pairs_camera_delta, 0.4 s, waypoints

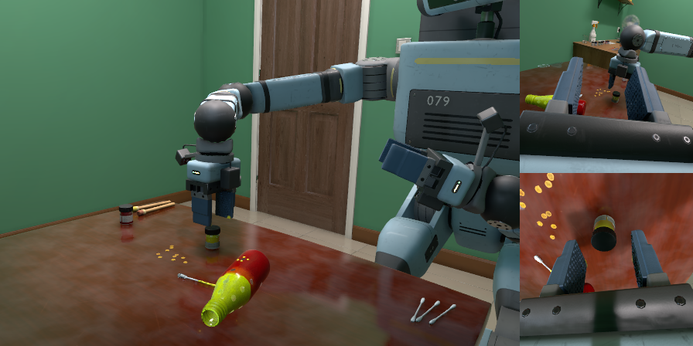R -86 77 830, -4 98 21, 58 -15 80, 51. L 196 -26 654, -91 -39 9, 19 -21 96, 49. Camera 326, 3 -97 -22

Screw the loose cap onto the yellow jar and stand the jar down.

R: position x=+23 y=-72 z=+10 rotation rx=-7.6 ry=-1.5 rz=+5.9 grip=+4 | L: position x=+0 y=+0 z=+0 rotation rx=+0.1 ry=+0.0 rz=+0.0
